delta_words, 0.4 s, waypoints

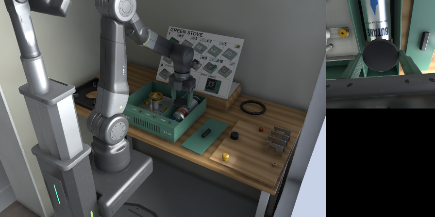R 75 697 1125, 0 100 -1, 84 0 -55, 71. Base. Camera 829, -1 55 84, 100 1 0

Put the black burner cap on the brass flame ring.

R left 80 up 10 away 81 tipaway 0 close 6
